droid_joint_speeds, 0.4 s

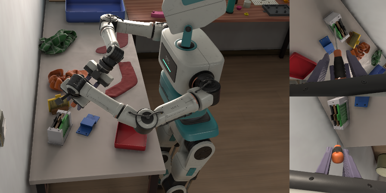R joints 96 20 -86 106 -122 85 -143, 551 -4 299, 64 10 -76, -61 67 -42, 31. L joints 82 17 -60 62 -85 88 80, 577 8 279, -2 -54 -84, 61 -67 42, 52. Torso joints 391. Base. Camera 732 1296 1403, -27 -72 -64, -95 30 7

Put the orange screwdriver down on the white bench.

[0.00, 0.00, 0.00, 0.00, 0.00, 0.00, 0.00, 1.00, 0.00, -0.01, 0.00, 0.00, 0.00, -0.01, 0.00, 0.91, 0.000, 0.000, 0.000, 0.000]
